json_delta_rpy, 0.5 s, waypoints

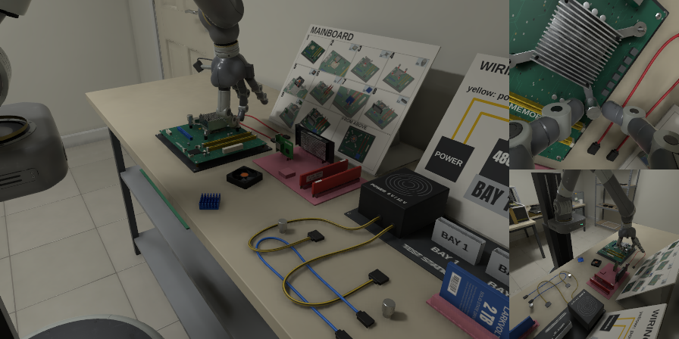R 602 128 60, 15 8 -99, 83 52 17, 18, tips 0 -23 175, 30 98 175, 0 18 178, -30 108 170. Camera 143 -760 434, 44 76 -47, 86 -51 -2

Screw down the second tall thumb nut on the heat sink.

{"arm": {"position": {"x": 0.9, "y": -0.4, "z": 0.2}, "rotation": {"roll": 0.2, "pitch": 0.3, "yaw": 51.8}, "grip": 0.08, "thumb": {"thumb_x": 0.0, "thumb_y": 3.1, "thumb_z": 0.1}, "index": {"index_x": 0.0, "index_y": 26.4, "index_z": -18.6}, "middle": {"middle_x": 0.0, "middle_y": -3.1, "middle_z": 0.0}, "ring": {"ring_x": 0.0, "ring_y": 16.9, "ring_z": -14.0}}}
